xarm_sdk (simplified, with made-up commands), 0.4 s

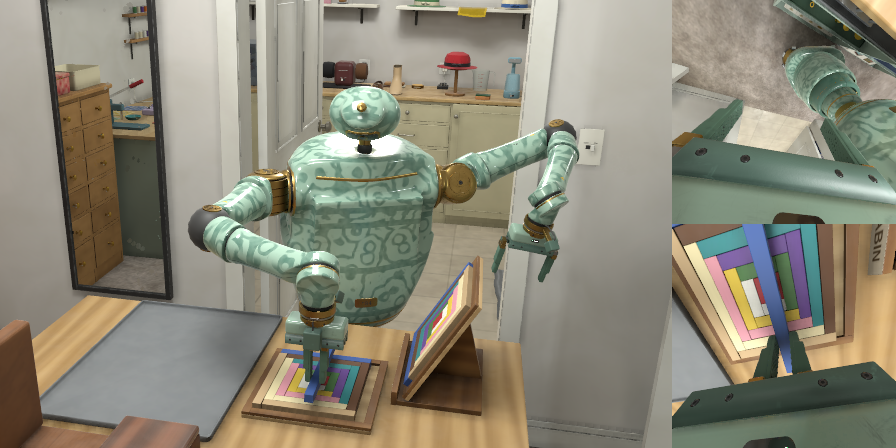R 583 -216 76, 0 -1 -100, 41 91 -1, 16. L 259 361 111, -22 -14 -96, -21 -96 19, 110. Base. Camera 1760 -455 806, -92 21 -33, 22 98 2
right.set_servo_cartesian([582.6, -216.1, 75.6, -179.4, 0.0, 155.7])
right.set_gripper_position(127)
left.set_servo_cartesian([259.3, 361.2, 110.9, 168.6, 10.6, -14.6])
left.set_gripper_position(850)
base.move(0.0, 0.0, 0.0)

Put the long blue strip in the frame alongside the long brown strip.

right.set_servo_cartesian([606.2, -132.7, 64.4, -179.7, 0.2, 155.7])
right.set_gripper_position(73)
left.set_servo_cartesian([259.2, 361.2, 110.9, 168.6, 10.6, -14.6])
base.move(0.1, -0.2, 0.0)
